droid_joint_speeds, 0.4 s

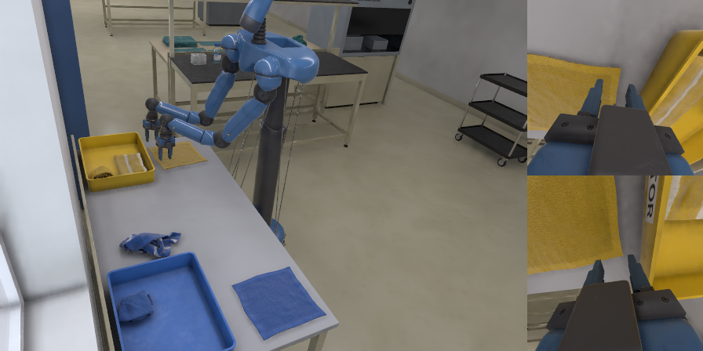R joints 16 16 96 1 -108 -111, 517 -339 898, 5 1 -100, 99 9 5, 45. L joints -39 28 77 -3 -102 134, 496 -107 897, 6 1 -100, 99 10 6, 43. Torso joints 717. Base. Camera 953 1785 2045, -43 -73 -54, -89 44 11

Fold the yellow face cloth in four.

[0.01, -0.02, -0.06, -0.02, 0.05, -0.03, 0.52, -0.01, -0.01, -0.07, 0.04, 0.05, 0.02, 0.51, 0.000, 0.000, 0.000, 0.000]
